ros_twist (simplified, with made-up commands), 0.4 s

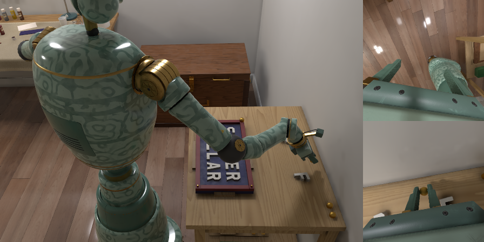R 404 -691 60, 33 -51 -79, -84 -54 0, 21. L 349 383 74, 0 0 -100, 0 -100 0, 110. Base. Camera -613 -767 1055, 62 43 -65, 53 -84 -5

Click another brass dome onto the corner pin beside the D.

right_twist: {linear: {x: -0.012, y: 0.228, z: 0.019}, angular: {x: -0.02, y: 0.00, z: 0.31}}
right_gripper: {position: 0.000}
left_twist: {linear: {x: 0.000, y: 0.000, z: 0.000}, angular: {x: 0.00, y: 0.00, z: 0.00}}
left_gripper: {position: 0.110}
cmd_vel: {linear: {x: 0.000, y: 0.000}, angular: {z: 0.000}}
